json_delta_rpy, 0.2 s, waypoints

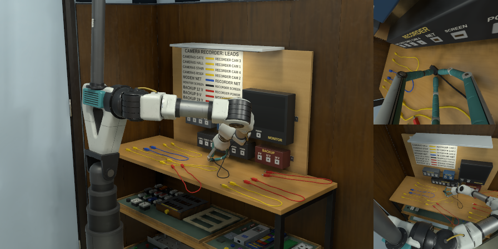R 606 -80 21, 31 64 -71, -31 -63 -71, 14, tips 0 -14 200, 12 7 199, -12 7 200. Base. Camera -1025 -1635 717, 66 71 -23, 73 -68 -1

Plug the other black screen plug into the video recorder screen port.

{"arm": {"position": {"x": 2.6, "y": 5.7, "z": -10.0}, "rotation": {"roll": -0.5, "pitch": 0.2, "yaw": -0.1}, "grip": 0.07, "thumb": {"thumb_x": 0.0, "thumb_y": 0.5, "thumb_z": 0.0}, "index": {"index_x": -2.6, "index_y": -1.7, "index_z": 0.4}, "middle": {"middle_x": 2.9, "middle_y": -1.5, "middle_z": 0.4}}, "base": {"forward": 0.1, "left": 0.6, "turn_left": 0.0}}
